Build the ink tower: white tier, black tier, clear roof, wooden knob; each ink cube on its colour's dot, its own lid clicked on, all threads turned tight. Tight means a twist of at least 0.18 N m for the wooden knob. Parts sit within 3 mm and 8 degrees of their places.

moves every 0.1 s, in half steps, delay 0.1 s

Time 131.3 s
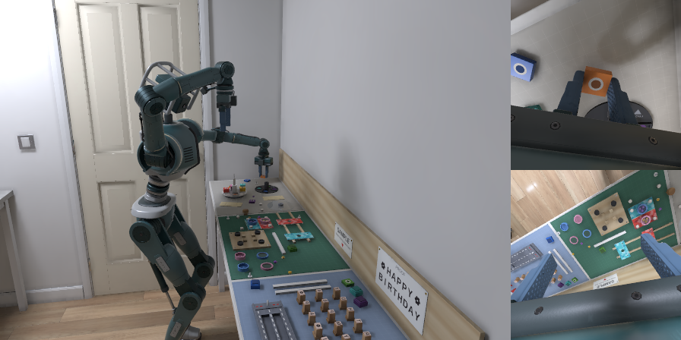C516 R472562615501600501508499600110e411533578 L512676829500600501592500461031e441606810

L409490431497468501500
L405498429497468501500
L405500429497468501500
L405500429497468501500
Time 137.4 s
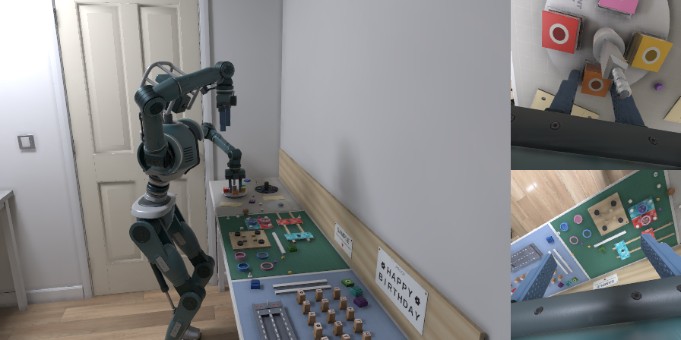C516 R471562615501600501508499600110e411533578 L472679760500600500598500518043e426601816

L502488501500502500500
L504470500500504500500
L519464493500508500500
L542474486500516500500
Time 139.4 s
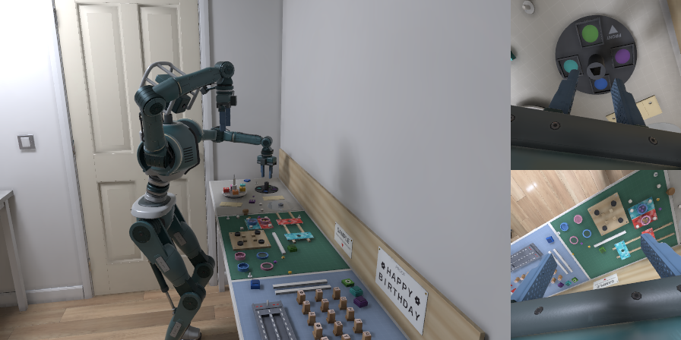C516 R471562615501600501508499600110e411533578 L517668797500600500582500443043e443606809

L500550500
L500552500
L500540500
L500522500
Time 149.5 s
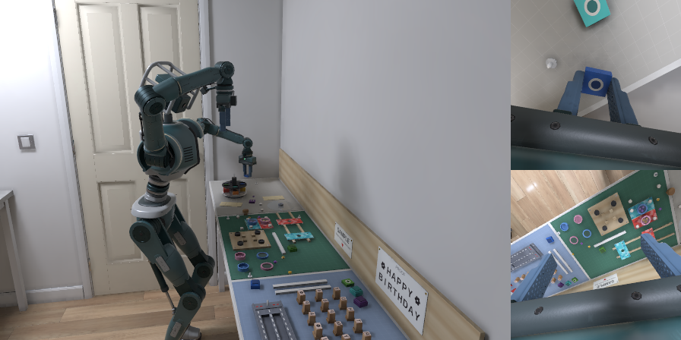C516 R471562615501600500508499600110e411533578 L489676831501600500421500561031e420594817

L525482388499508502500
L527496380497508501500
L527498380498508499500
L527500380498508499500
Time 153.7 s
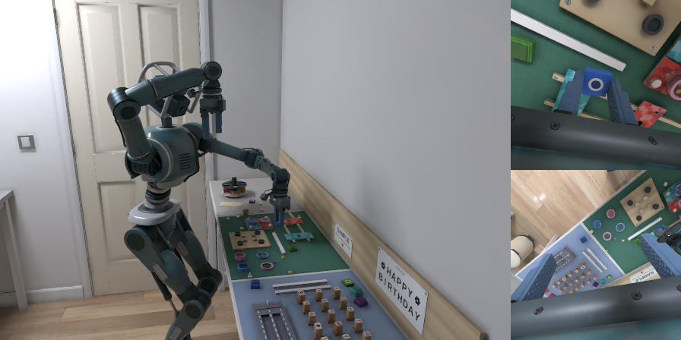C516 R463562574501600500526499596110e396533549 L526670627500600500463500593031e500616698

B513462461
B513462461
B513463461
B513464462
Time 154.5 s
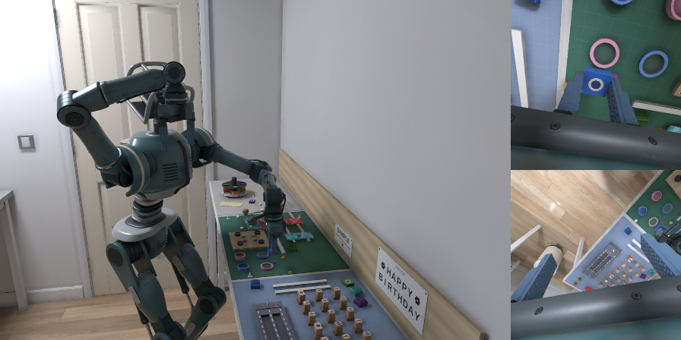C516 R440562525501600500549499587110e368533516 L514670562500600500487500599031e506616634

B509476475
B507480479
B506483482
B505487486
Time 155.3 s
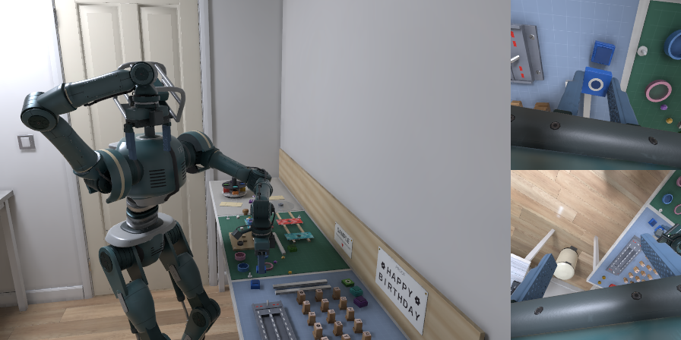C516 R428562508501600500557499582110e357533506 L505670536500600500497500600031e504616612

hold
hold
hold
L488520503
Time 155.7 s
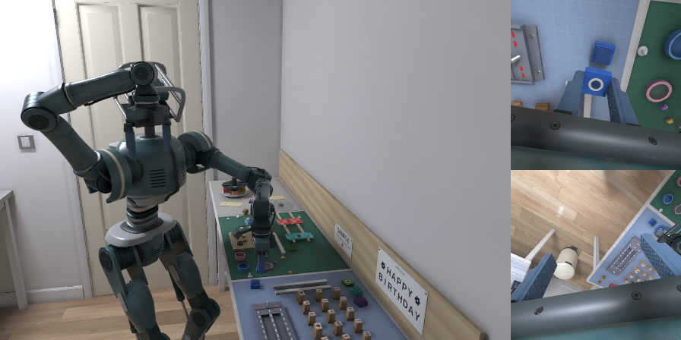C516 R428562508501600500557499582110e357533506 L505670536500600500497500600031e504616612

L477540507
L476548509500502500500
L482542505
L490530502
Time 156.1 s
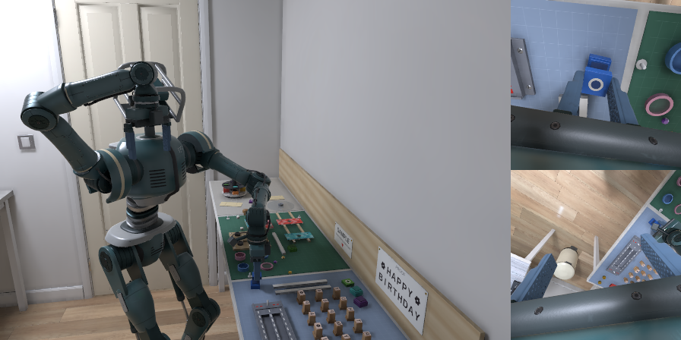C516 R428562508501600500557499582110e357533506 L501678538500600500497500600031e503620613

L496520500
L500518500
L500518500
L500514500
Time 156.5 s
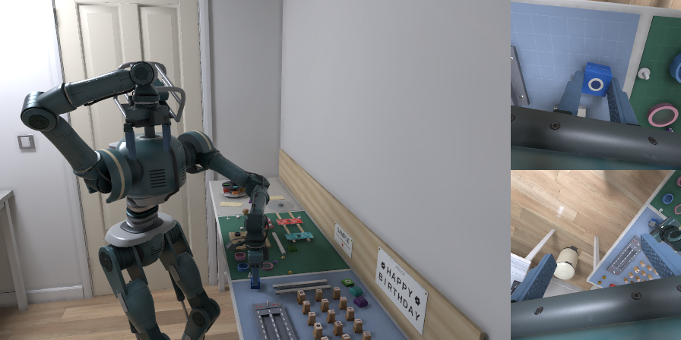C516 R428562508501600500557499582110e357533506 L500683538501600500497500600031e502623613

hold
hold
L499516502
L499524502
L499528502
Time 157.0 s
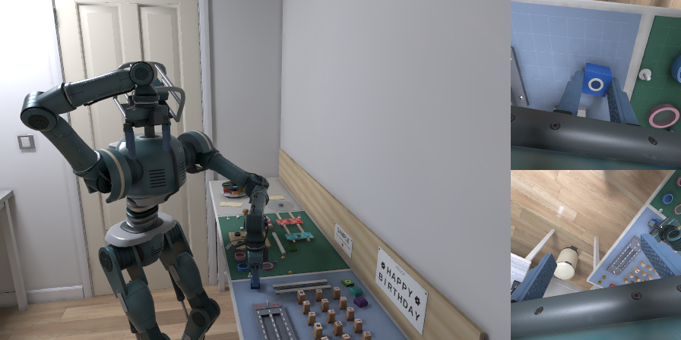C516 R427562508501600500557499582110e357533506 L501683538501600500497500600031e502623613

L499532502
hold
L499526502
L501492503
L505452509499502502500e519474516
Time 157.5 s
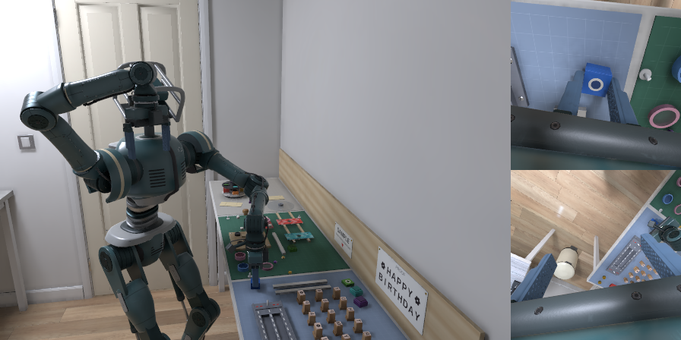C516 R428562508501600500557499582110e357533506 L500683538501600500497500600031e502623613

L517416534496506500500
L529414566495510497500
L540442594495510496500
L549470609495510497500
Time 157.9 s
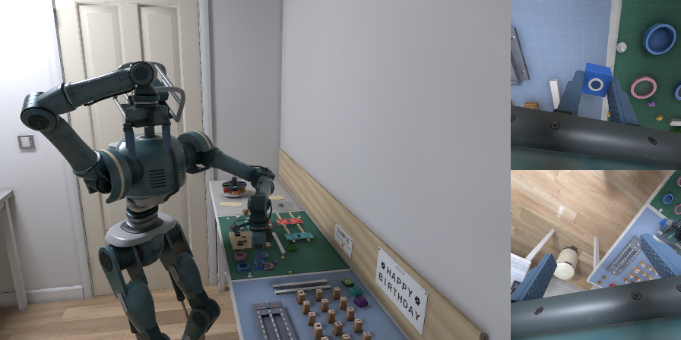C516 R428562508501600500557499582110e357533506 L505668548502600496503504600031e508617622

L551486614496510498500
L550490616496510498500e512482627
L550490616495510496500
L550490616495510497500
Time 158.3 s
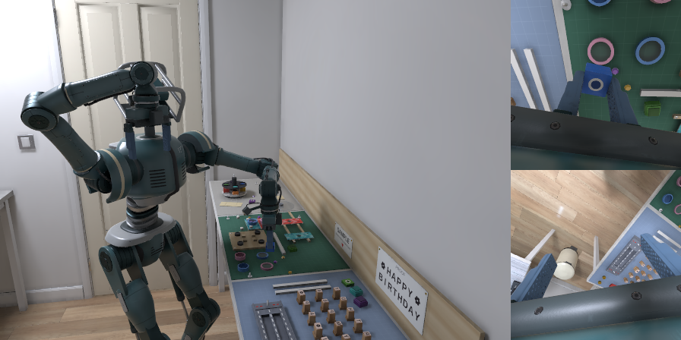C516 R428562508501600500557499582110e357533506 L517664576504600491511508599031e513613656

L550490616495510497500
L552490615495510497500
L551490614495510497500
L550490616495510497500
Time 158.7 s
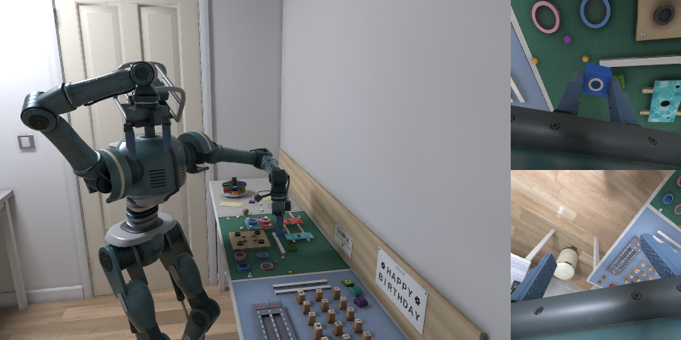C516 R428562508501600500557499582110e357533506 L528662601505599486519513597031e506608682

L550490616495510497500
L550490616496510498500
L551490614496510498500
L551490614495510497500
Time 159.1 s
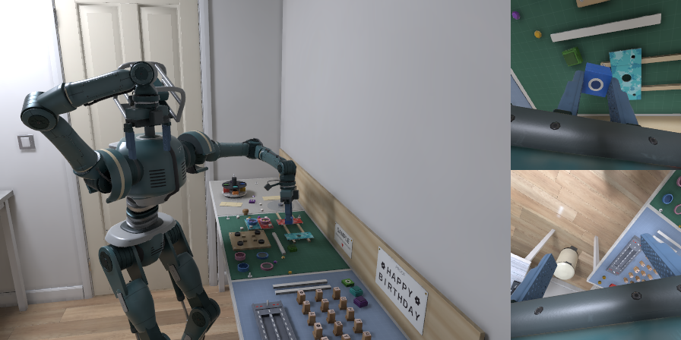C516 R428562508501600500557499582110e357533506 L538660626505598482526516595031e495600699

L549490613495510497500
L547490608495510497500
L537492588496508498500
L527494561499506497500
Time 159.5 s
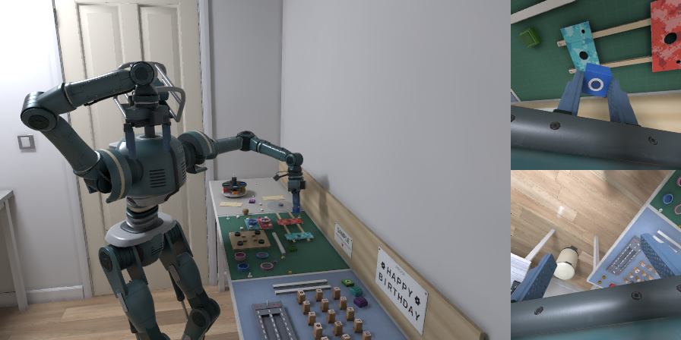C516 R428562508501600500557499582110e357533506 L548658649505597477533520592031e486594707

L514498531
hold
hold
hold
B499502503
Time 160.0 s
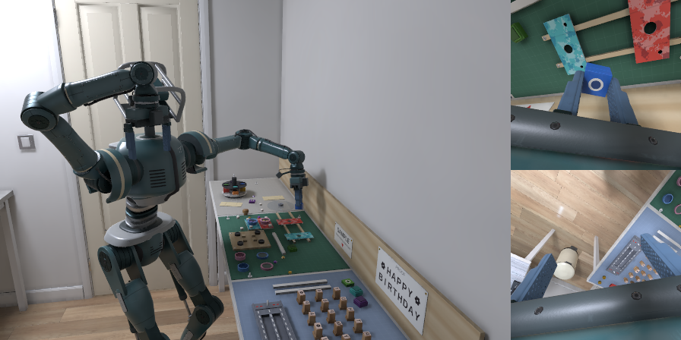C516 R428562508501600500557499582110e357533506 L550657653506597477534520592031e485593708

B495506511
B490512522
L498500504497500501500 B484518534
B479523544
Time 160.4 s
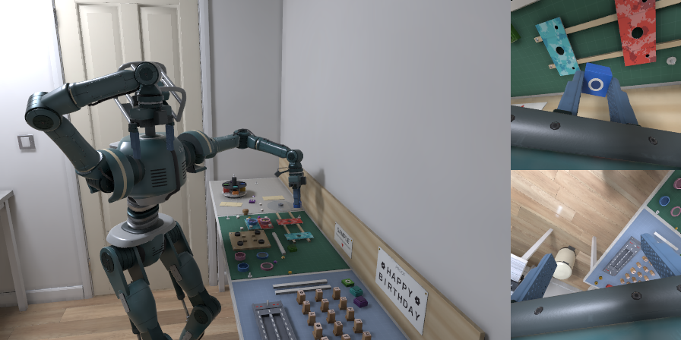C516 R431562511501600500554499584110e360533508 L548657661506597477531520593031e482593714

B475527552
B473530559
B471532563
B469532565
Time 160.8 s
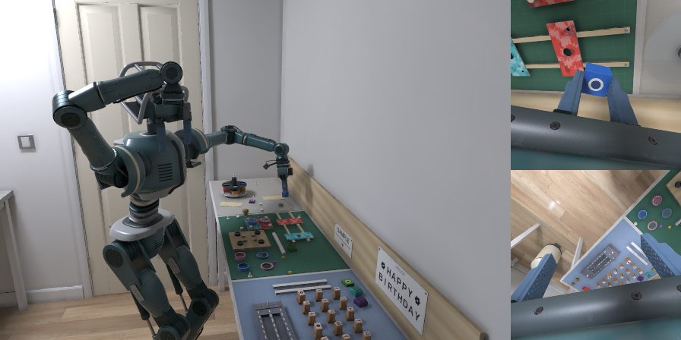C516 R442562534501600500541499591110e373533519 L535657699510597477517521596031e462593742

L500500500 B469532564
B471531562
B474529557
B477525550
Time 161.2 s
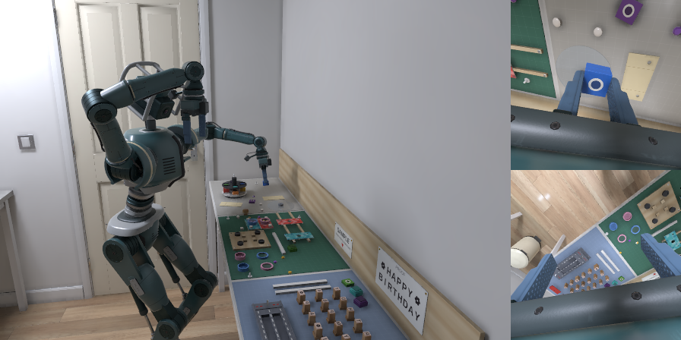C516 R453562567501600500520500598110e389533539 L508657748514597480495521598031e423593776

L501498498502500501500 B481521540
B486516530
B491510519
L501500498 B497504508
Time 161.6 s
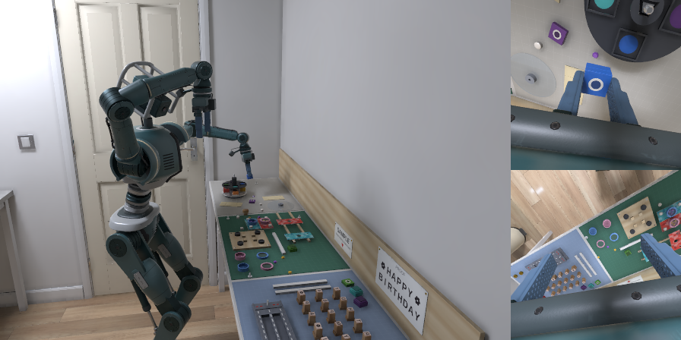C516 R455562584501600500510500600110e394533548 L490657770516597482485521597031e408593787

hold
hold
hold
hold
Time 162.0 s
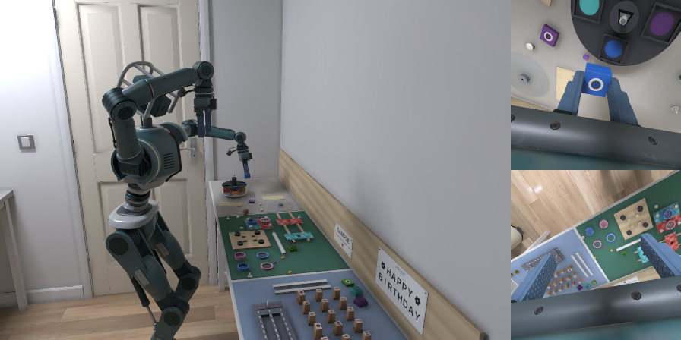C516 R456562585501600501508499600110e395533549 L488657772516597482484520597031e405593788

hold
hold
L497506501506500505500
L496512505512500512500
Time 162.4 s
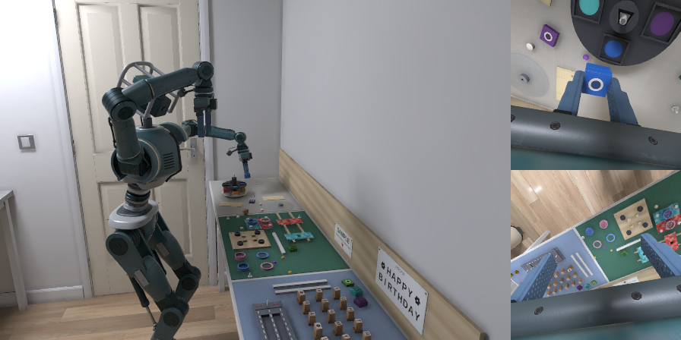C516 R456562586501600501508499600110e395533549 L488657773516597483484520597031e406593788

L495516506518500517500
L492516507520500518500
L493516506517500515500
L496516505513500510500
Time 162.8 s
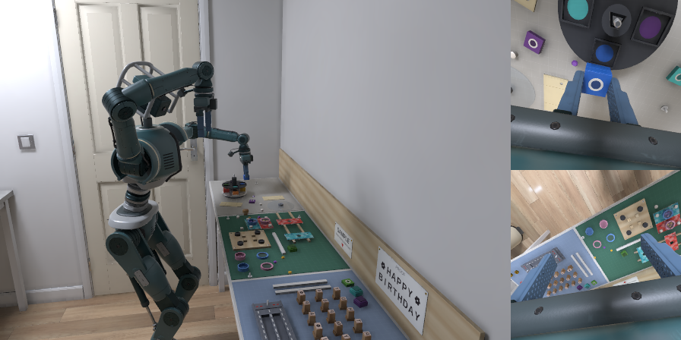C516 R456562586501600501508499600110e395533549 L487660774505600494482507598031e410596787

L497510503
hold
hold
hold
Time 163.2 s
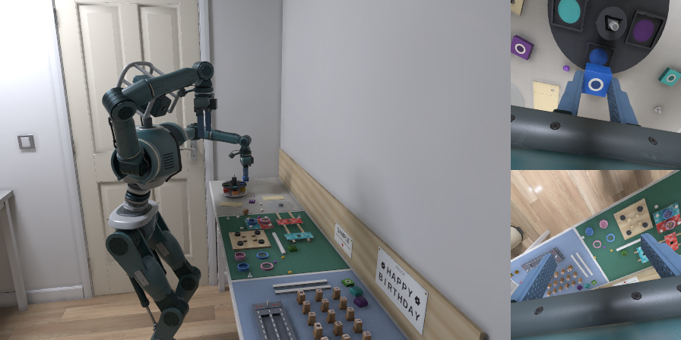C516 R455562586501600501508499600110e395533549 L486663774501600500482500598031e412598787

hold
hold
L501502498
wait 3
L482506496
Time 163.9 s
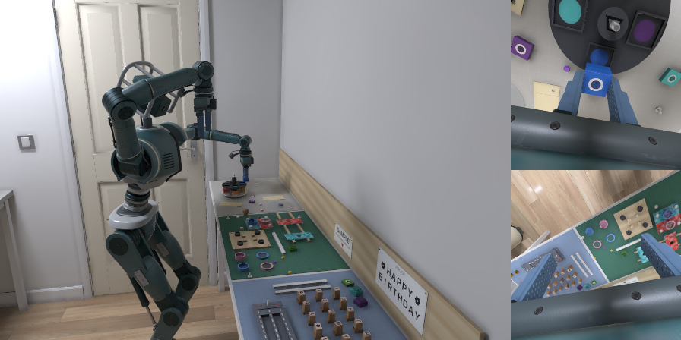C516 R456562586501600501508499600110e395533549 L486663774501600500482500598031e412598787

L466512493499500502500
L473512496
L492512498
L500514500
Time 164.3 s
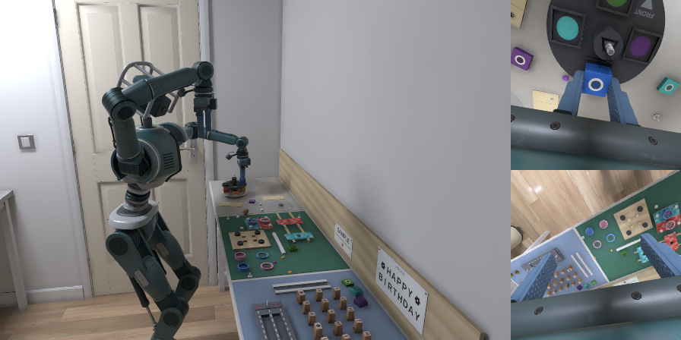C516 R455562586501600501508499600110e395533549 L481665773500600500482500598031e409596787

L500514500
hold
hold
hold
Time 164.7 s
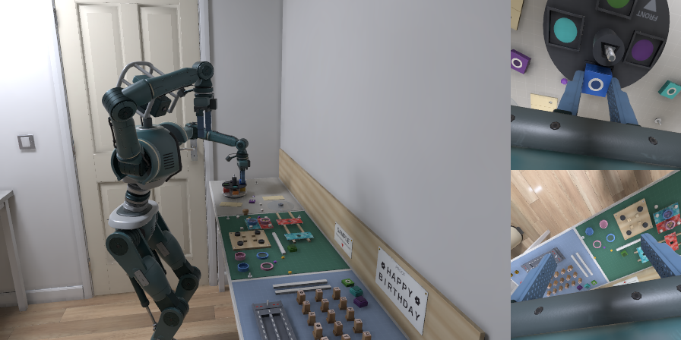C516 R455562586501600501508499600110e395533549 L481667773500600500482500598031e409596787

L500500500500502500512
hold
hold
hold
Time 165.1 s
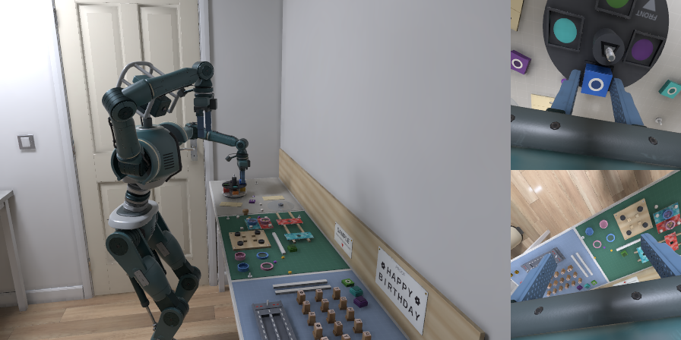C516 R455562586501600501508499600110e395533549 L482667773500600500483500599043e409596787

L502496501
L501478503
L501460512500502500500
L499470544500506500500
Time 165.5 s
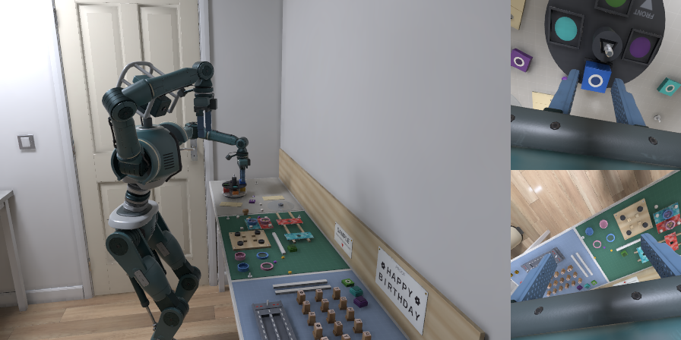C516 R456562586501600501508499600110e395533549 L482663774500600500483500599043e409595788

L497494578500508500500
L497518600500510500500
L498534614502512501500
L497542616502514501500
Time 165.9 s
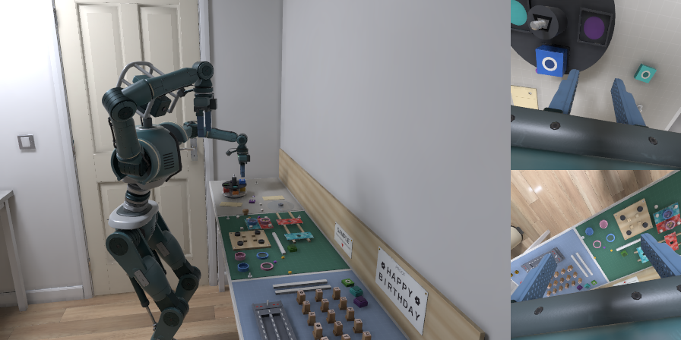C516 R455562586501600501508499600110e395533549 L481664791500600499490501599043e407595788

L496544608500512500500
L497534587501510498500
L499524559503506499500
L501512531
